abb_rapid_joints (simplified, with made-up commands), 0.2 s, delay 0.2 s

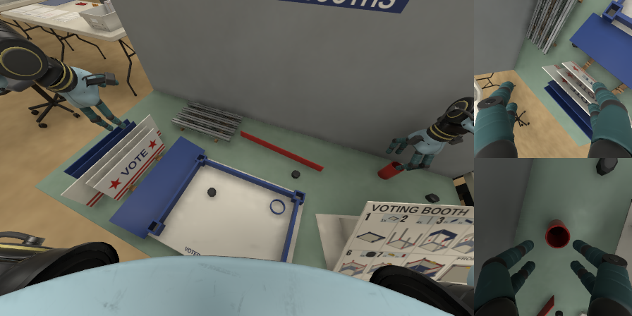R joints 94 64 -115 49 -74 75 -19, 490 -585 112, 0 1 -100, -100 -3 0, 56, tips 19 -36 131, 19 37 130, -19 36 131, -19 -37 131. L joints -2 96 16 119 82 -75 47, 484 394 314, 51 9 -85, -82 -25 -52, 112, tips 19 66 131, 19 -66 131, -19 -66 131, -19 66 131. Torso joints 641. Base. Camera 122 0 609, 56 4 -83, 7 -100 0
T_ROB_R: MoveAbsJ [93.7,63.8,-115.1,49.3,-74.0,74.7,-19.0], v10, fine, tool0;
T_ROB_R: g_MoveTo 56.3;
T_ROB_R: Set_thumb [18.5,-35.7,130.9];
T_ROB_R: Set_index [18.6,36.8,130.5];
T_ROB_R: Set_middle [-18.6,35.9,130.9];
T_ROB_R: Set_ring [-18.6,-36.7,130.6];
T_ROB_L: MoveAbsJ [-1.7,96.1,15.9,118.7,82.0,-75.3,47.3], v10, fine, tool0;
T_ROB_L: g_MoveTo 111.7;
T_ROB_L: Set_thumb [18.6,66.1,131.1];
T_ROB_L: Set_index [18.6,-66.1,131.0];
T_ROB_L: Set_middle [-18.6,-66.1,131.0];
T_ROB_L: Set_ring [-18.6,66.1,131.0];
Set_torso [641.1];
Set_base [0.0,0.0,0.0];

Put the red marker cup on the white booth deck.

T_ROB_R: MoveAbsJ [93.9,63.8,-115.1,49.7,-74.2,74.7,-18.5], v20, fine, tool0;
T_ROB_R: Set_thumb [19.1,-35.8,130.8];
T_ROB_R: Set_index [18.6,36.7,130.5];
T_ROB_R: Set_middle [-18.6,35.6,130.9];
T_ROB_R: Set_ring [-18.6,-36.6,130.6];
T_ROB_L: MoveAbsJ [-1.8,95.8,15.8,118.2,82.0,-75.2,46.8], v30, fine, tool0;
Set_base [-7.7,-24.9,0.1];
